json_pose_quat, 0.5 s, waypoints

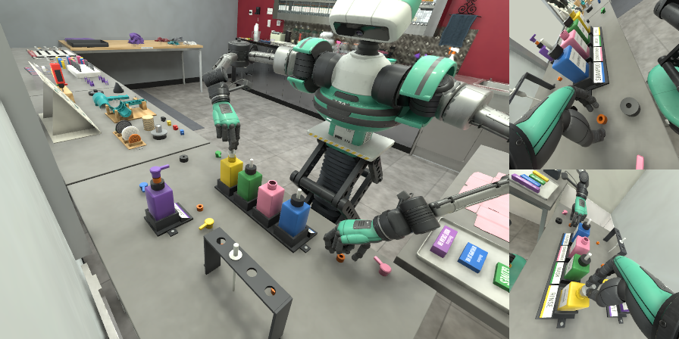R 432 -176 185, -2 7 -100, 35 94 6, 1, tips 15 37 125, 24 52 126, 7 54 126, -10 42 58, -21 41 53. L 388 254 36, 0 0 -100, -34 94 0, 43, tips 15 -18 124, 24 -75 126, 6 -75 125, -10 -40 66, -21 -39 60. Base. Camera 901 392 561, -61 -59 -53, -73 68 8
{"right": {"position": [0.432, -0.176, 0.185], "rotation": [0.016, -0.176, -0.984, -0.035], "gripper": 0.001, "thumb": [0.015, 0.037, 0.125], "index": [0.024, 0.052, 0.126], "middle": [0.007, 0.054, 0.126], "ring": [-0.010, 0.042, 0.058], "little": [-0.021, 0.041, 0.053]}, "left": {"position": [0.388, 0.254, 0.036], "rotation": [0.002, -0.171, 0.985, -0.002], "gripper": 0.043, "thumb": [0.015, -0.018, 0.124], "index": [0.024, -0.075, 0.126], "middle": [0.006, -0.075, 0.125], "ring": [-0.010, -0.040, 0.066], "little": [-0.021, -0.039, 0.060]}, "base": [0.000, 0.000, 0.000]}

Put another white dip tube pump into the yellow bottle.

{"right": {"position": [0.433, -0.176, 0.173], "rotation": [0.015, -0.177, -0.984, -0.035], "gripper": 0.000, "thumb": [0.016, 0.045, 0.122], "index": [0.023, 0.047, 0.125], "middle": [0.006, 0.049, 0.123], "ring": [-0.010, 0.041, 0.059]}, "left": {"position": [0.388, 0.254, 0.035], "thumb": [0.014, -0.018, 0.124], "ring": [-0.010, -0.041, 0.066], "little": [-0.021, -0.039, 0.059]}}
